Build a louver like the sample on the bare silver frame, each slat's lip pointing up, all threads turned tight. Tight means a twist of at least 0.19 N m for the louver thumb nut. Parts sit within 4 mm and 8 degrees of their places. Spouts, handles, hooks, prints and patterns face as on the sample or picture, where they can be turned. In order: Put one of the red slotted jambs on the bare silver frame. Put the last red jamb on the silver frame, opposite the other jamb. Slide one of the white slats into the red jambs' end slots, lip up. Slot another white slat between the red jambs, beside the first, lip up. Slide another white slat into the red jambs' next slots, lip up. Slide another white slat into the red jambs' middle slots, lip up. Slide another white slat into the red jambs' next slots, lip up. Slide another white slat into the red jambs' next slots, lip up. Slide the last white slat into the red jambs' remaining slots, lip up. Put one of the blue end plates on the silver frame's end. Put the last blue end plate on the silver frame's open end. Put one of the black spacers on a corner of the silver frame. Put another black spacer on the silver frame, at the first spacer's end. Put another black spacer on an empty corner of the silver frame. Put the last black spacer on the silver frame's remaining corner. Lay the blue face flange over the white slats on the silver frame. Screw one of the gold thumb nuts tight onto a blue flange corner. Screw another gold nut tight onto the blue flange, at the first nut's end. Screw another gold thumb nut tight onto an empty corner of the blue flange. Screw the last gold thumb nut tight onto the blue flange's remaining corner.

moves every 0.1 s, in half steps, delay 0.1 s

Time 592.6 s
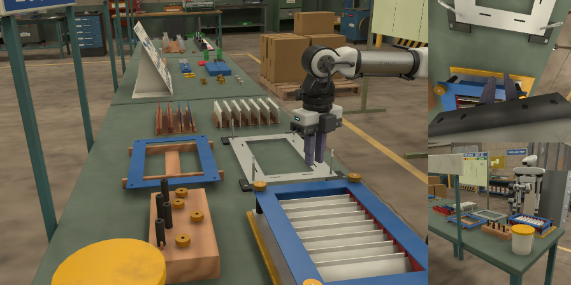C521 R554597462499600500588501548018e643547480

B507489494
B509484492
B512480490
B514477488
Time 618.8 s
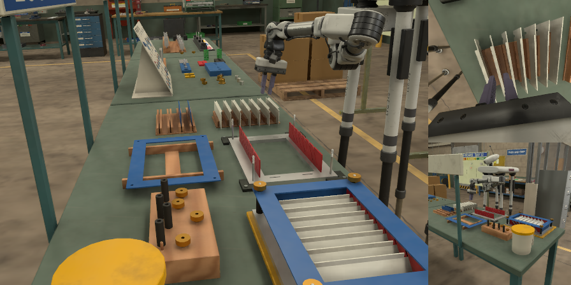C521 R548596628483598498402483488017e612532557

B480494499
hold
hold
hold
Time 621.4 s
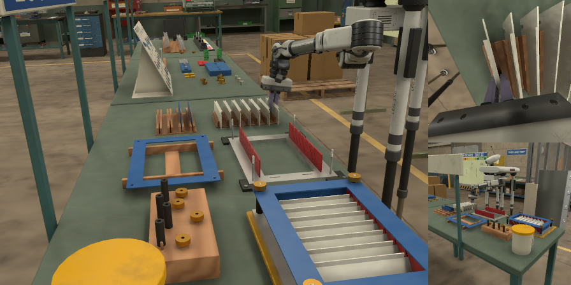C521 R552615630483598498402483487006e614538560

R501458498
R501430498
R498410495500502500500
R497412477500510496500e533486499
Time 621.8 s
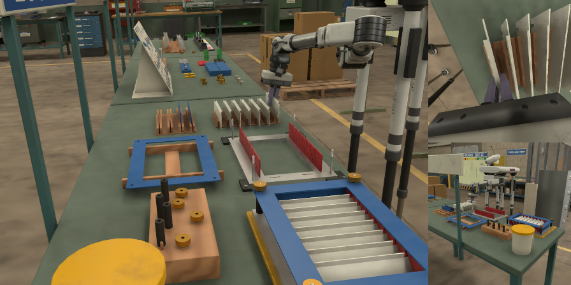C521 R552607630483599498402483487006e617534561

R498432454500520489500
R496462433500530485500
R496488424501534483500
R497502420499534482500
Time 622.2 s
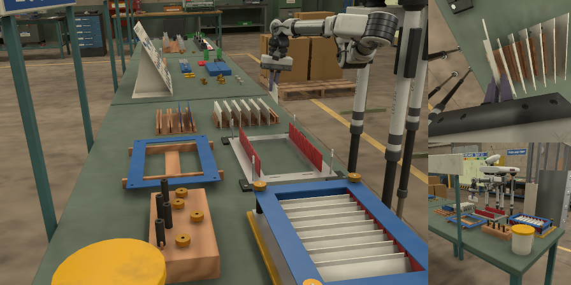C521 R551592622489599500401489499006e624534560

R498504419497534481500
R496502418495536482500
R496502418495536482500
R496502418494536484500
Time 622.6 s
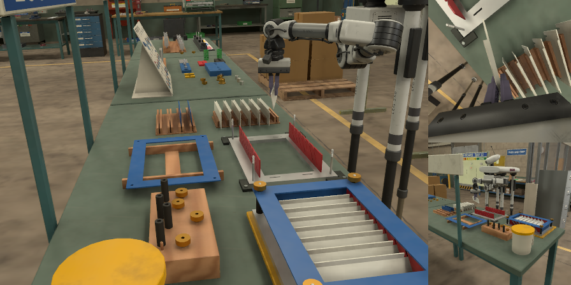C521 R551593606501600500403501524006e627539558

R497502416494536484500
R497502416491536485500e494506499
R495500415489534484500e492506499
R495502417489534484500e492492503
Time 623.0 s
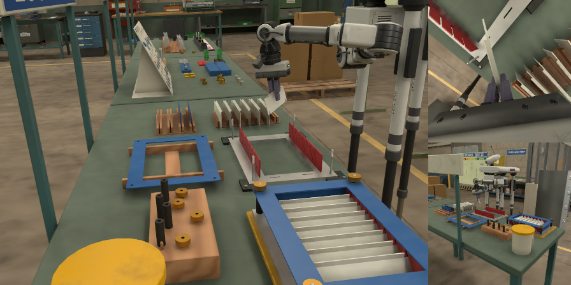C521 R550593589512599494413513547006e627540557

R495502415489536486500e495466511
R495500415489536486500e497464512
R494498414488536488500
R494502414488536488500
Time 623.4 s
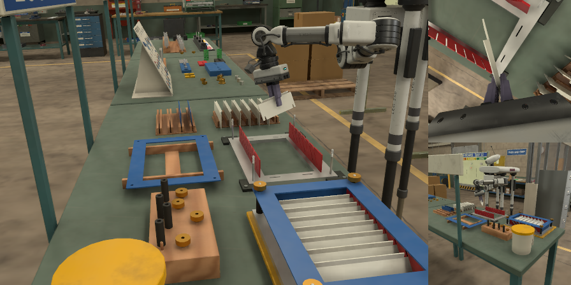C521 R549593571519597482429526565006e625536559

R492502414485536489500
R492500414484536491500
R492498414484536491500
R492500414483536493500
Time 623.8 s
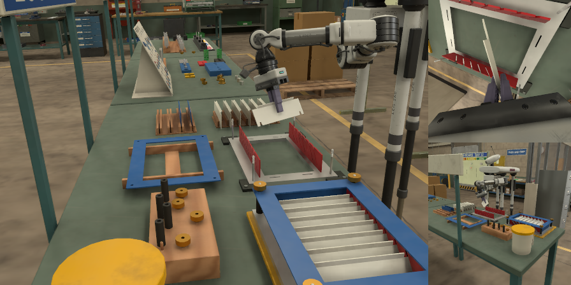C521 R548594554521593468449538577006e625535559

R491500415483536493500e511510496
R491500415483536495500e514516493
R489502415483534495500
R490508413482532497500
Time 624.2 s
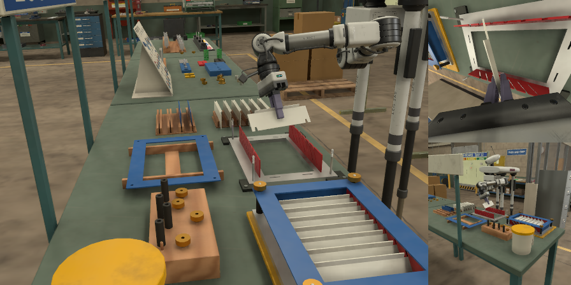C521 R546594536516587454471549582006e627537558

R491516420486530498500
R496524439491520500500
R501528463496508500500
R501522483
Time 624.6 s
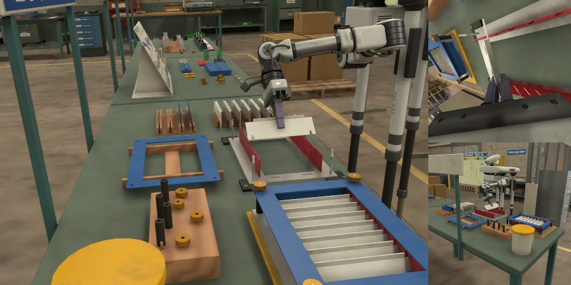C521 R544597520507582443489557581006e630539558

R501512494
hold
hold
R500498500
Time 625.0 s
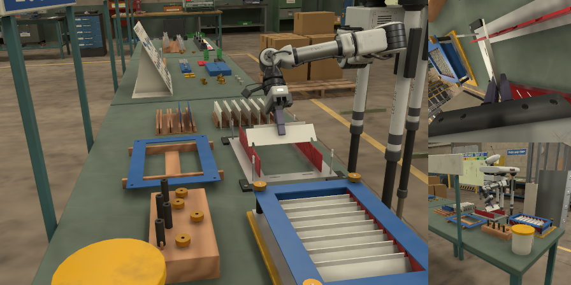C521 R544600518507581442489558581006e630540557

hold
hold
R501506494
R503512488
R502514486
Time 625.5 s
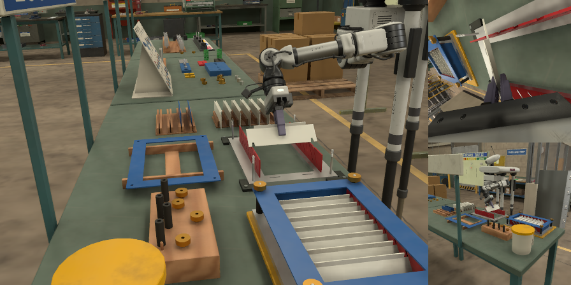C521 R544600517507581442489558581006e630540557

R501512487
R500510489
R501510492
hold
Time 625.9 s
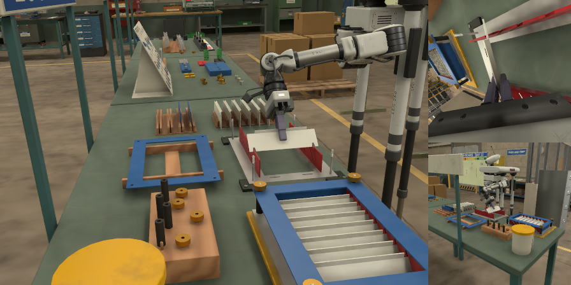C521 R545603515507581442489558581006e630542557

hold
hold
R501506494
R502512486
R503518482
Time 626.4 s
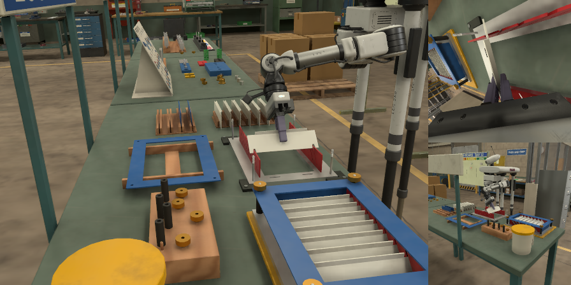C521 R545604514507581442489558581006e630543556

R503518482
R502520479
R502524475
R502530470
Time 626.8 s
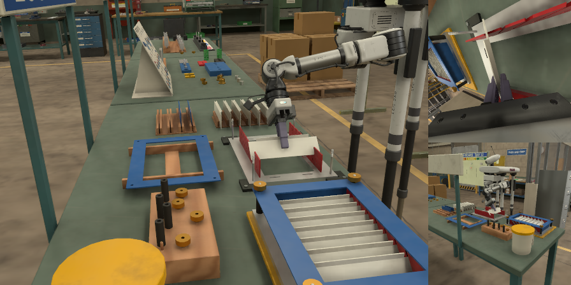C521 R546607510507581442489558581006e630545556

R505532469
R505526474
R502518481
R500508491
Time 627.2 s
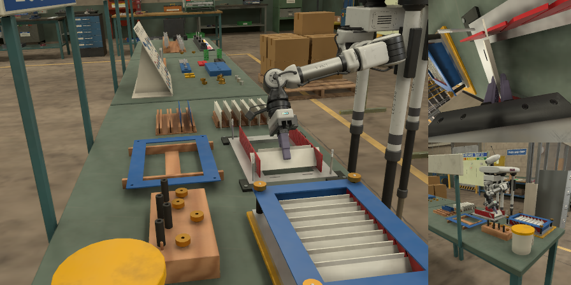C521 R546613504508581442489558581006e629549555

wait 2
R502500501500500500510
R500500500500500500509
R500500500
hold
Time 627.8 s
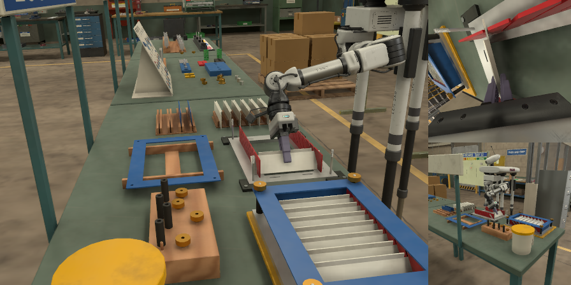C521 R546615503507581442489558581006e629549555

hold
hold
R501498503
R500484511
R497464523
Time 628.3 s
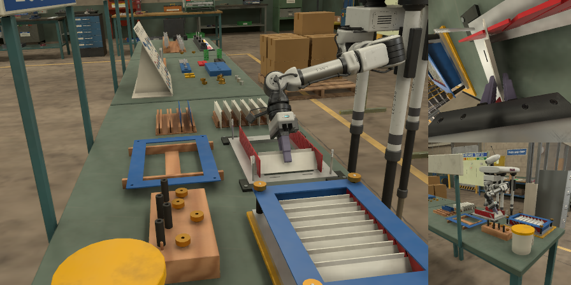C521 R546615503507581442489558581015e629549555

R495436537
R494422550502498501503
R498438571508486501500
R501466588514474502500
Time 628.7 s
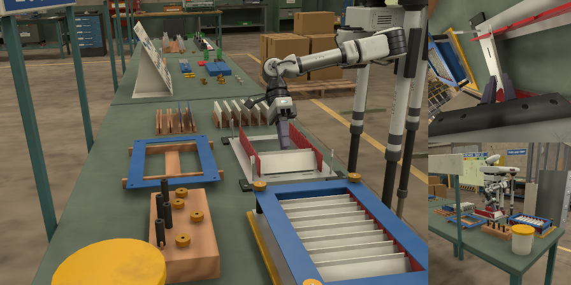C521 R545603510507581442488558581015e630543556

R502490595516466503500
R504498596515464505500
R504502597517462505500
R504502597519464506500e484514497
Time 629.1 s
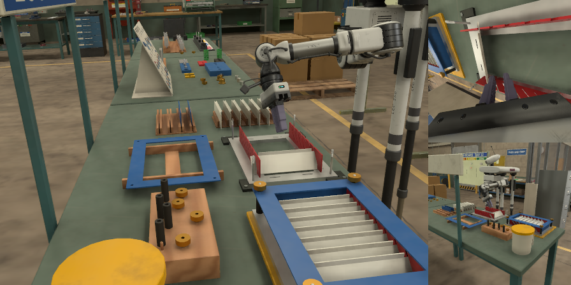C521 R546599528516587453470549582018e627540557

R502504595518464508500
R502504595516464509500
R502502597515462511500e491486505
R502502597515464511500e497476507
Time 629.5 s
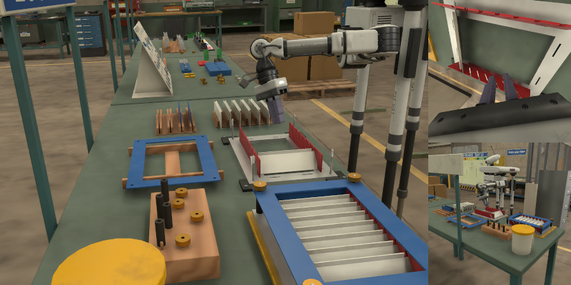C521 R547600548520593469448537576018e625542557

R500502596515464511500
R500502596514464513500
R498502595513464515500
R499502593511464514500
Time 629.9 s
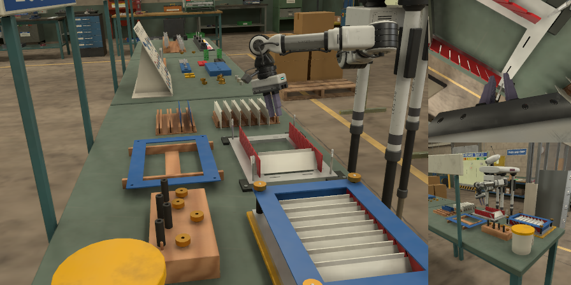C521 R547600568519597483427525564018e624539558

R499502593511464516500
R498500595511462516500
R497500592508462517500e500514496
R497500592508464517500e493520495
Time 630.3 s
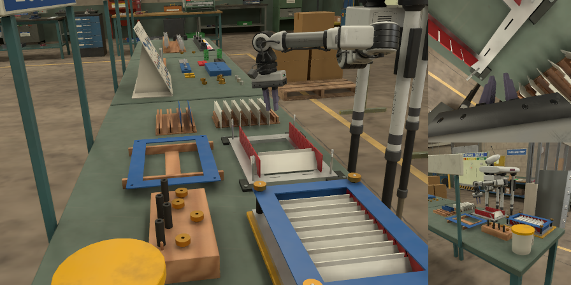C521 R547600587511599494411512544018e625540558

R497502592507464518500e493514497
R495500592505464518500
R496500590504464517500
R497500588504464517500
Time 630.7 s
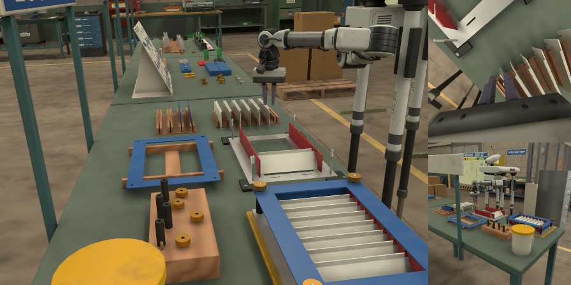C521 R546600605499600500402499520018e623541557

R498502586503464519500
R497502582501466518500
R496504564501474513500
R499504543500482509500
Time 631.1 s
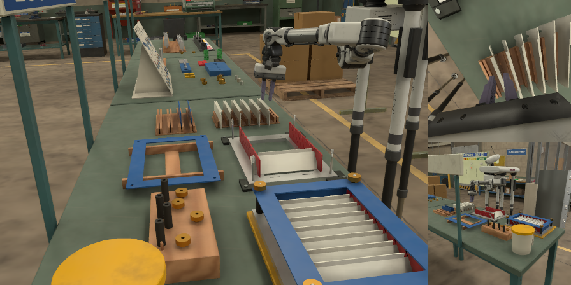C521 R545600623487599499401487496018e617536560

R499504522500490504500
R500502511
R498500504500498500500
hold
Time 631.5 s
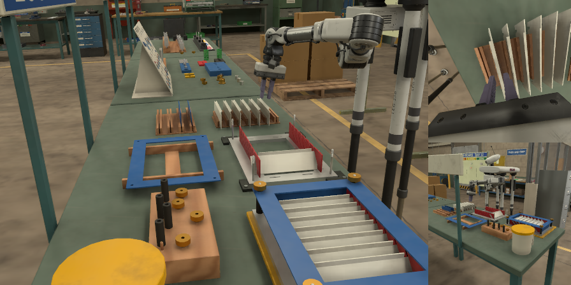C521 R545601629483598498402483488018e613534561

hold
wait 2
R498516499
R494534498
R492548499e485526495
